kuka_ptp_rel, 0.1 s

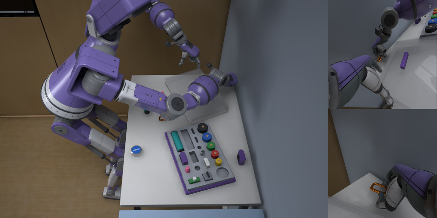R joints 90 7 -69 60 58 -42 35, 635 122 49, -11 42 -90, 94 35 5, 13, tips 17 27 107, 18 64 109, 6 44 67, -10 41 60. L joints 99 68 -80 132 50 -66 52, 456 185 123, -2 3 -100, -95 30 3, 55, tips 15 3 125, 15 -92 125, 6 -44 74, -10 -41 66. Torso joints 380. Base. Camera 309 -1013 1141, 1 66 -75, 100 -1 0

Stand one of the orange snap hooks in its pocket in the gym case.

R: PTP_REL {A1 -0.07, A2 3.12, A3 -0.47, A4 5.00, A5 -1.59, A6 -0.33, A7 -0.86}
R: GRIP(0.0)
R: SET_index({index_x 0.2, index_y -1.9, index_z -0.8})
R: SET_middle({middle_x 0.0, middle_y 0.0, middle_z -1.9})
R: SET_ring({ring_x 0.0, ring_y 1.0, ring_z -1.0})
L: PTP_REL {A1 -0.21, A2 -1.19, A3 -0.08, A4 -0.47, A5 2.73, A6 1.30, A7 -2.77}
L: GRIP(44.6)
L: SET_index({index_x 0.0, index_y 5.4, index_z -7.5})
